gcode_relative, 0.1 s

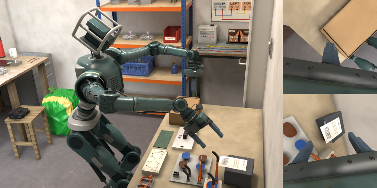R 639 -462 161, 67 -18 -72, 67 -24 70, 94. L 568 162 129, 2 -34 -94, -91 -41 13, 0. Base. Camera 542 -1665 940, -15 90 -42, 99 14 -6

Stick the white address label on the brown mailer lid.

T1 G91 G1 X1.1 Y-2.8 Z-1.0 A-0.6 B-0.1 C0.3 S94.2
T2 G91 G1 X0.0 Y0.0 Z0.0 A0.0 B0.0 C0.0 S4.0
